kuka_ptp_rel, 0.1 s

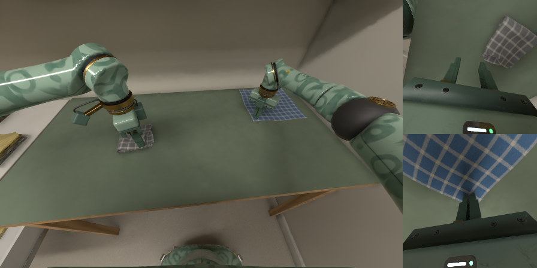R joints 94 23 -85 43 -127 101 28, 677 -265 814, 0 2 -100, -64 -77 -1, 3. L joints 104 48 -85 118 -125 115 -33, 456 194 921, -1 -1 -100, 90 43 -1, 40. Torso joints 224. Base. Head 0 50. Camera 194 0 1252, 64 0 -77, 0 -100 0

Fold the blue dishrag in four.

R: PTP_REL {A1 -0.06, A2 0.43, A3 0.03, A4 1.09, A5 -0.12, A6 -0.01, A7 0.66}
R: GRIP(8.2)
L: PTP_REL {A1 0.01, A2 0.02, A3 0.01, A4 0.05, A5 0.00, A6 0.01, A7 0.02}
